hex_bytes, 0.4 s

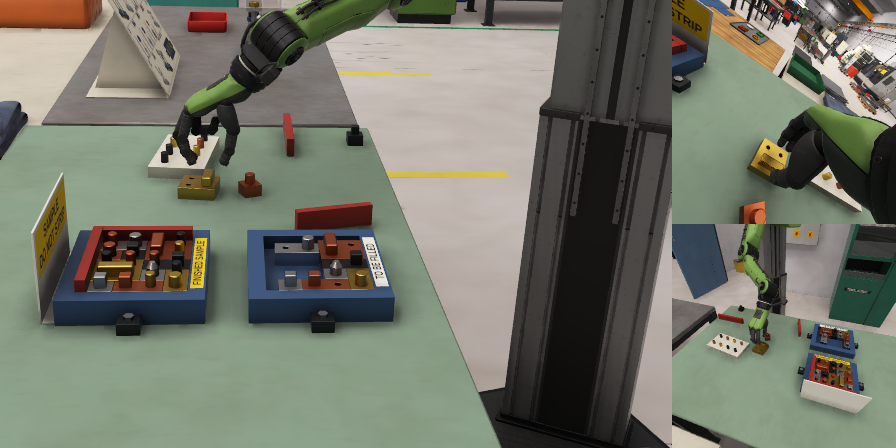R -188 494 1418, -3 100 1, -100 -3 5, 36, tips 15 21 124, 24 72 126, 6 72 125, -10 40 66. Base. Camera 558, 1 39 92, 100 -4 0

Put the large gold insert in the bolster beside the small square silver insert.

81180387881A80F7F5B8C7FE8418008007AB80A8007BF801800800800800800800
